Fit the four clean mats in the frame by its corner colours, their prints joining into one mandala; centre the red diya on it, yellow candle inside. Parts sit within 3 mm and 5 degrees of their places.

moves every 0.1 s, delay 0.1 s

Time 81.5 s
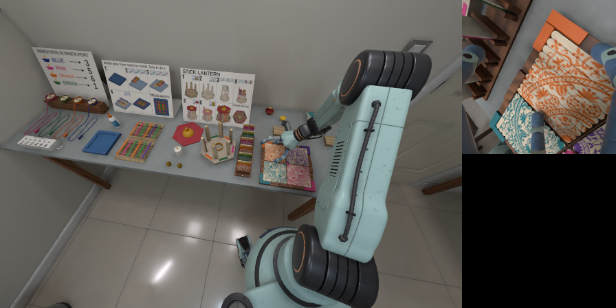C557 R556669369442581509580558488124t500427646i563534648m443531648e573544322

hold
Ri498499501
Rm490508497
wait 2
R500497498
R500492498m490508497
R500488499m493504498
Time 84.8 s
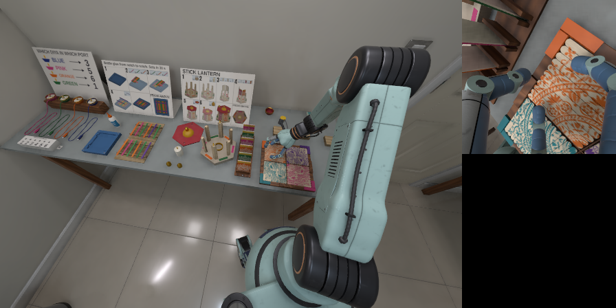C557 R550669370442581509580558488062t500481647i543525647m458524647e570543322

R499504500
R500503500
R501502500
R501502500
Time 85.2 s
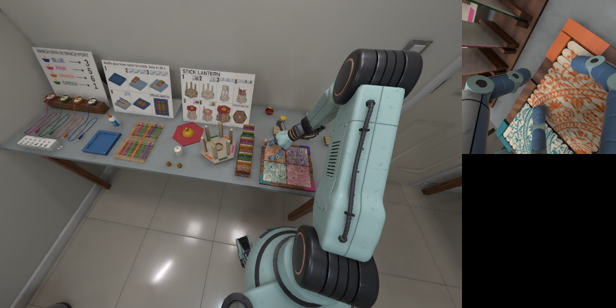C557 R550670370442581509580558488062t500481647i543525647m458524647e570544323

hold
R501501500
Ri499500500
hold
Ri499501500
Ri499502500m501502501
R500499500i499503500
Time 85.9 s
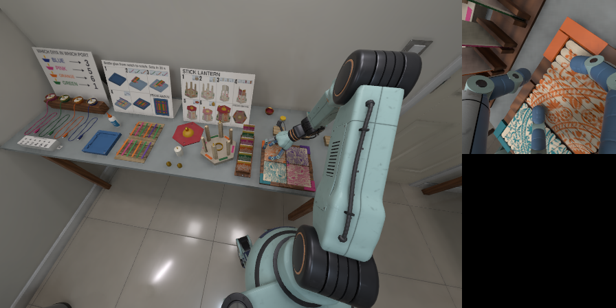C557 R550670370442581509580558488061t500481647i542524647m458524647e570545323

R500491501m501503501
R500484505500502499500
R502484521499507498500i501499500m500500499
R503490529498509497500m500498499
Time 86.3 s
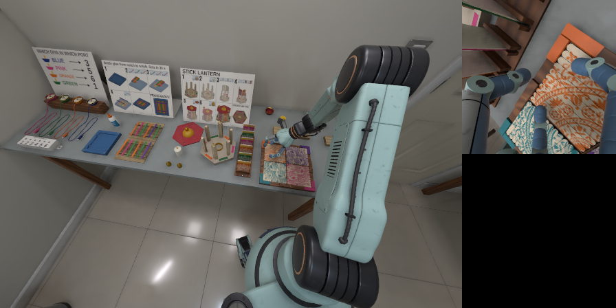C557 R551665374444582511580557484062t500481647i541526647m459526647e569542321

R502496518
R501499505i501499500m499499500
hold
R500500500
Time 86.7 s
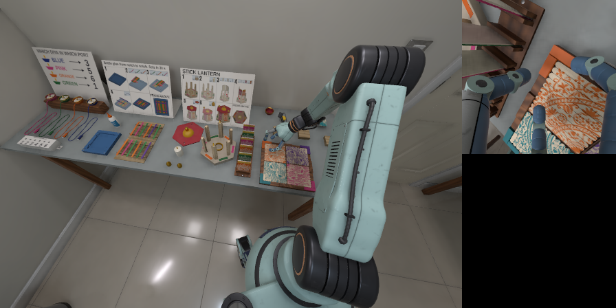C557 R551664379446583513581555480062t500481647i542524647m458524647e568542322

R500499507499502499500
R501499516499505498500
R503499527499510497500
R505498540498515496500
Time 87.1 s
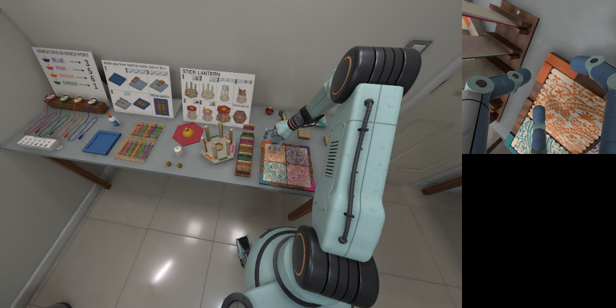C557 R552664386449585516580553472062t500481647i542524647m458524647e567543323

R507497550499519495500
R507497555501522494500
R507498556504525493500
R508498556506527493500
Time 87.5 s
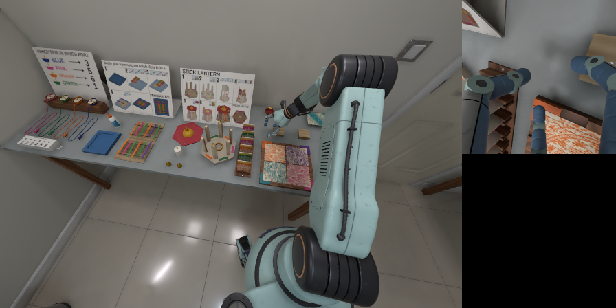C557 R555663409464588530571547448062t500481647i542524647m458524647e564549327

R508498555508527495500
R508497555510527497500
R509497554509526502500
R509498553508524507500
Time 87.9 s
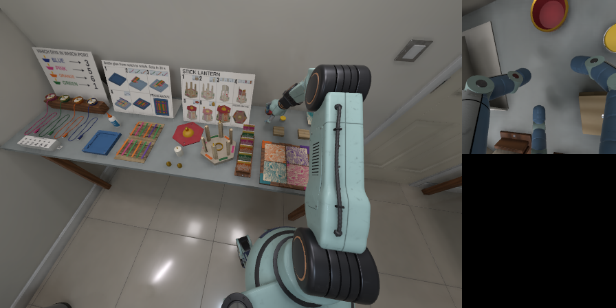C557 R560662434482585550547552429062t500481647i542524647m458524647e561558332

R510500549507521509500
R509503543505517509500
R507509532504512507500
R505514519503507505500
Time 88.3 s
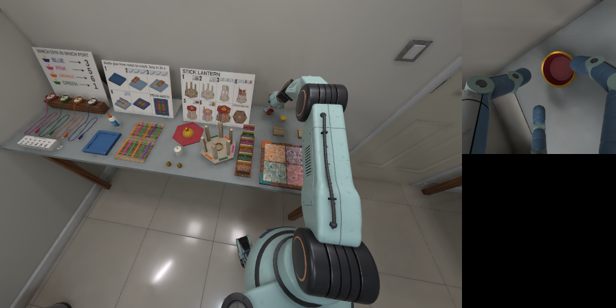C557 R563663452486579559521561424062t500481647i542524647m458524647e562574338

R502511509
R501505503
R500501500501500500500
hold
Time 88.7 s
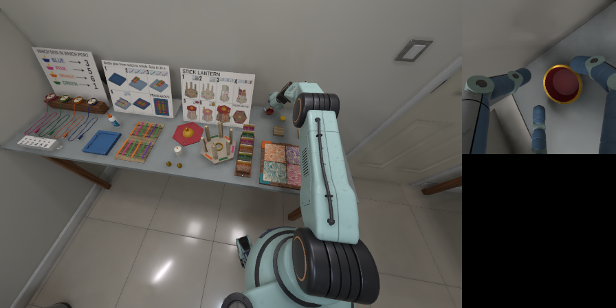C557 R564666454486578561518563424062t500481647i542524647m458524647e562578339

hold
R500507501
R500513501
R500514500
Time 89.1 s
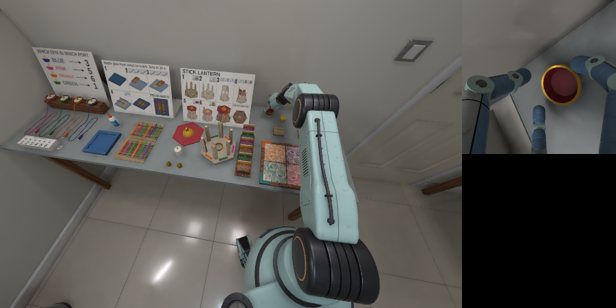C557 R564670454486578561518563424062t500481647i542524647m458524647e562580339

R501510500
R501507500
R500505500
hold
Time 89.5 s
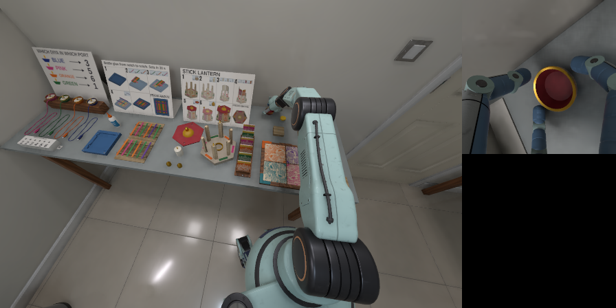C557 R564672454486578561518563424062t500481647i542524647m458524647e563583340

hold
R500500500
hold
Ri491495500m508495500
Ri496498502m505497502
Ri496498502m504497502
Ri496498502m504497502
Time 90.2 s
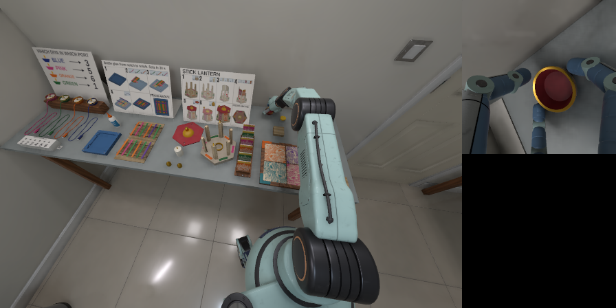C557 R564672454486578561518563424055t500481647i538522648m463522648e563583340

Ri494497501m506497501
Ri493496500m507496500
Ri493496500m508496500
Ri492496500m508497500
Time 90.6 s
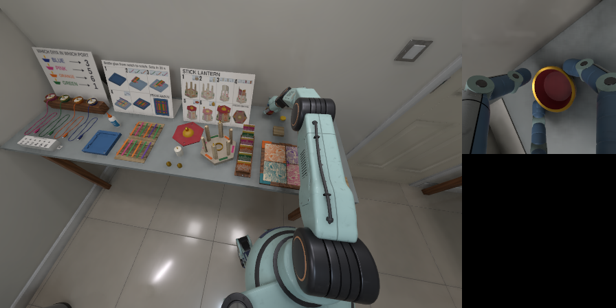C557 R564673454486578561518563424048t500481647i534519649m466518649e563583340

hold
Ri492498499
Ri492499499
Rm508498499
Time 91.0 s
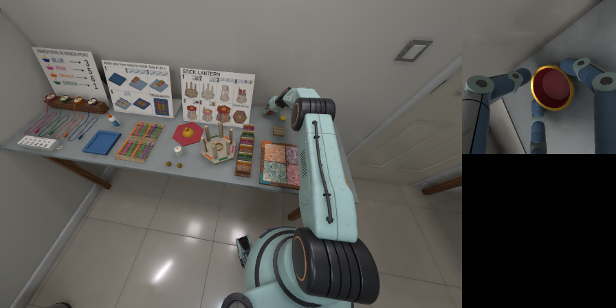C557 R564673454486578561518563424047t500481647i534518650m466518650e563583340

hold
R500498500
R500490500
R500481497
R502480482498496500500
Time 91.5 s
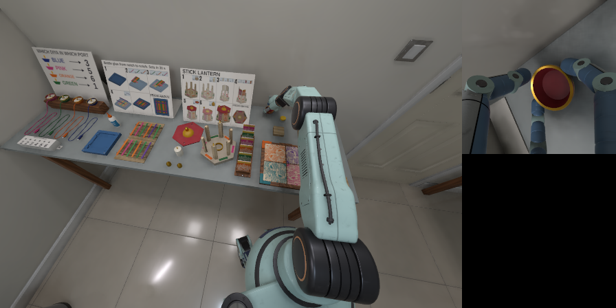C557 R564668454486578561518563424047t500481647i534518650m466517650e562579339

R503482465495492499500
R504486453494489499500
R505489447495488500500
R505491443496488501500
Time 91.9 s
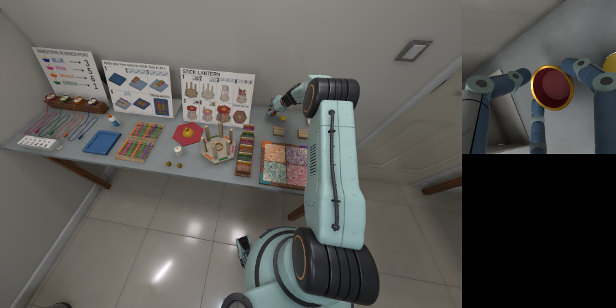C557 R565662435478581554529558424047t500481647i534518650m467517650e565560332

R505493442497488502500
R505496442498488502500
R505498441498489502500
R505500439499491502500
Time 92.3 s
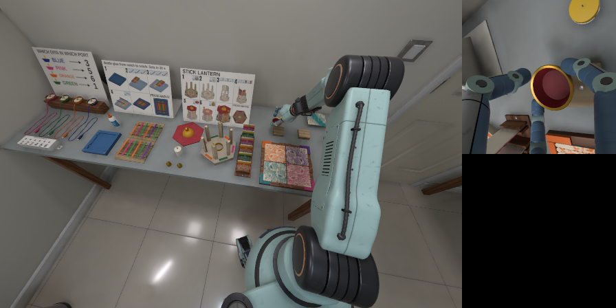C557 R568660406467582547541557429047t500481647i534518650m467517650e569545323

R505501438501492502500
R505501439502493502500
R505502439502495502500
R505503437502496501500
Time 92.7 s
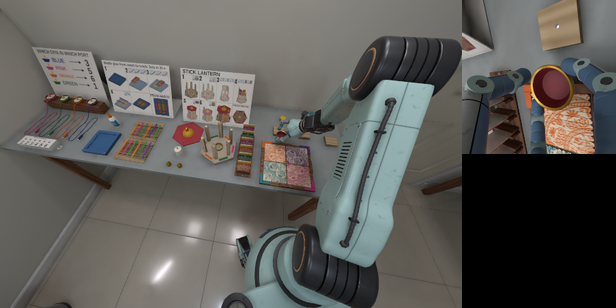C557 R570660383462579547545561435047t500481647i534518650m467517650e573535314

R505504438502497500500
R505506442502499500500
R504508449502500500500
R503512464501500499500
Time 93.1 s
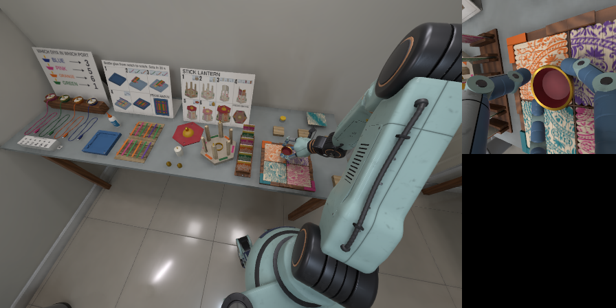C557 R572662359461577550546563438047t500481647i534518650m467517650e578530308

R502513480
R500509491500500500500
R500503497500500500500
R500500499
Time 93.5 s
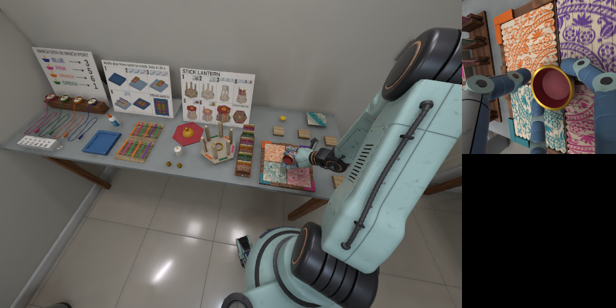C557 R572666353462577551547563438047t500481647i534518650m467517650e581532308

hold
R500501500
R500504500
R500507500
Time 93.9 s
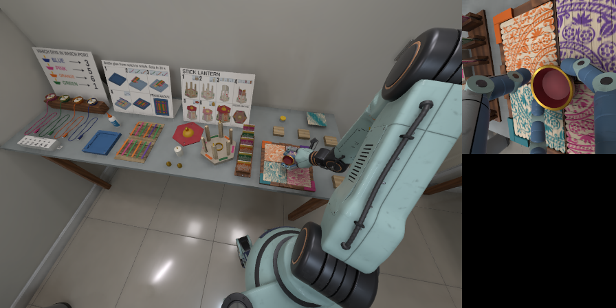C557 R572667353462578550547563438047t500481647i534518650m467517650e581533309

R501507500
R501505500
R500503500
R499502500
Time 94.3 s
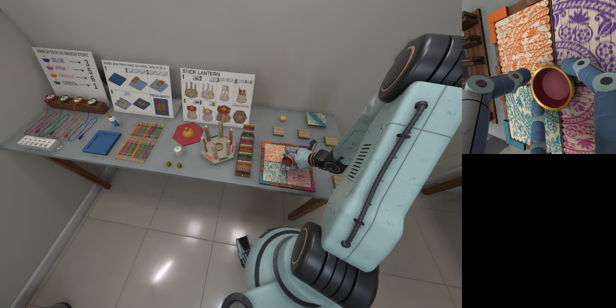C557 R572669353462578550547563438047t500481647i534518650m467517650e582535310

hold
R500501500
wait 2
Ri508505500m491505500
Ri510506500m490506500
Ri511506500m489507500
